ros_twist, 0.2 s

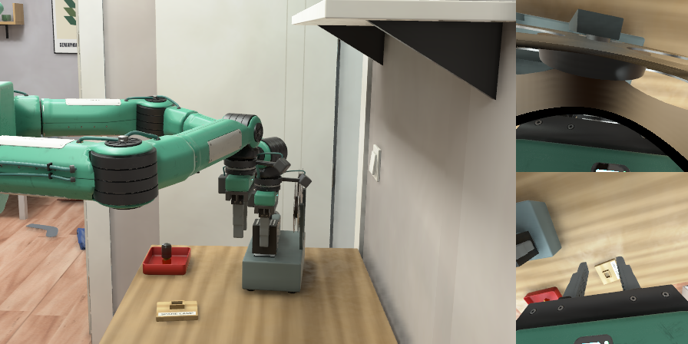R 658 -101 1002, 0 0 -100, -22 -97 0, 46. L 738 79 922, -1 0 -100, -23 -97 0, 58. Base. Camera 531 -1445 1414, 12 97 -21, 99 -12 1

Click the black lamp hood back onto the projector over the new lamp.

right_twist: {linear: {x: 0.000, y: 0.000, z: 0.000}, angular: {x: 0.00, y: 0.00, z: 0.00}}
right_gripper: {position: 0.046}
left_twist: {linear: {x: -0.001, y: 0.000, z: -0.056}, angular: {x: 0.00, y: 0.00, z: 0.00}}
left_gripper: {position: 0.048}
cmd_vel: {linear: {x: 0.000, y: 0.000}, angular: {z: 0.00}}
